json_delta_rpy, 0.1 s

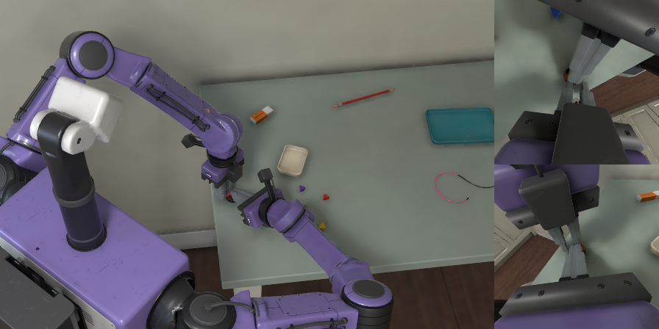R 479 14 24, 16 86 -48, 98 -18 1, 0. L 474 51 20, 0 0 -100, -100 2 0, 16. Camera -395 -694 1575, 49 38 -79, 62 -79 0

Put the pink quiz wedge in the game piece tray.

{"left": {"grip": 0.10}}
